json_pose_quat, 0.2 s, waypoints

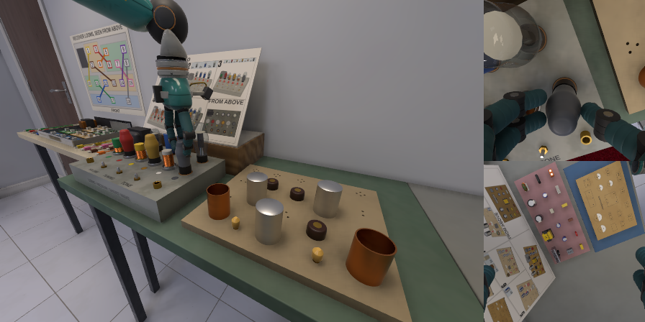R 297 -365 334, 0 1 -100, 0 100 1, 126, tips 0 -75 146, 12 74 147, -12 74 147. L 326 456 104, 0 2 -100, -10 -99 -2, 31, tips 0 24 145, 12 -24 146, -12 -24 146. Base. Head 49 23. Camera 169 70 236, 61 69 -39, 75 -66 0
{"right": {"position": [0.297, -0.365, 0.334], "rotation": [0.001, 0.001, 1.000, 0.003], "gripper": 0.126, "thumb": [0.000, -0.075, 0.146], "index": [0.012, 0.074, 0.147], "middle": [-0.012, 0.074, 0.147]}, "left": {"position": [0.326, 0.456, 0.104], "rotation": [0.012, -0.999, 0.051, -0.001], "gripper": 0.031, "thumb": [0.000, 0.024, 0.145], "index": [0.012, -0.024, 0.146], "middle": [-0.012, -0.024, 0.146]}, "base": [0.000, 0.000, 0.000], "head": [0.849, 0.400]}

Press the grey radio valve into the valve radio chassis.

{"left": {"position": [0.325, 0.455, 0.122], "rotation": [0.012, -0.999, 0.052, 0.001], "gripper": 0.036, "thumb": [0.000, 0.027, 0.145], "index": [0.012, -0.026, 0.146], "middle": [-0.012, -0.026, 0.146]}}
